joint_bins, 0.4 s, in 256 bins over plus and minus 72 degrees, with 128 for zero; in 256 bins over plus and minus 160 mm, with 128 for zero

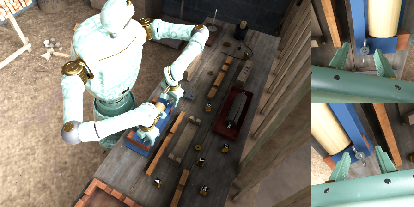R joints 103 41 -80 102 -132 122 -71, 536 -194 898, 0 0 -100, 100 -1 0, 52. L joints 118 22 -97 106 -111 101 -42, 475 47 898, 0 0 -100, -100 6 0, 52. Torso joints 191. Base. Camera 899 -533 1833, -41 44 -80, 74 68 0

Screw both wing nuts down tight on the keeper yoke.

131 118 126 116 128 127 124 120 130 132 126 122 130 129 119 120 128 128 128 128
